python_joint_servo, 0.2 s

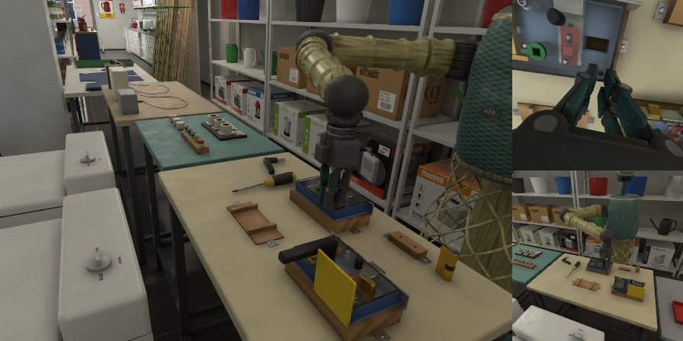R joints 94 22 82 93 93 83 -103, 765 54 81, 2 0 -100, 11 99 0, 13. Torso joints 639. Camera 1216 625 452, -38 -83 -40, -91 41 2
arm.servo_j([1.645, 0.382, 1.425, 1.617, 1.617, 1.447, -1.799])
arm.gripper.move(0.013)
torso.move(0.639)

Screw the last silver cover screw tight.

arm.servo_j([1.634, 0.377, 1.440, 1.615, 1.611, 1.451, -2.248])
torso.move(0.640)
